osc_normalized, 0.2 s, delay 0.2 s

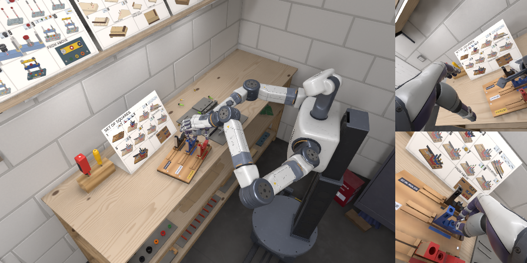R 664 96 104, 5 0 -100, 99 -10 5, 0, tips 15 38 124, 16 54 125, 6 45 63, -10 43 56, -22 42 51. L 559 279 362, 26 0 -97, -97 0 -26, 96, tips 15 12 123, 21 -106 124, 4 -106 125, -13 -107 122, -28 -104 102. Base. Camera 216 1123 1253, 26 -67 -70, -93 -36 -1

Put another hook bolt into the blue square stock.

[-0.005, -0.003, -0.038, 0.000, 0.000, 0.000, 1.00, 0.000, 0.000, 0.000, 0.000, 0.000, 0.000, 0.000, 0.000, 0.000, 0.000, 0.000, 0.000, 0.000, 0.000, 0.000, 0.000, 0.000, 0.000, 0.000, 0.000, 0.000, -1.00, 0.000, 0.000, 0.000, 0.000, 0.000, 0.000, 0.000, 0.000, 0.000, 0.000, 0.000, 0.000, 0.000, 0.000, 0.000, 0.000, 0.000, 0.000]
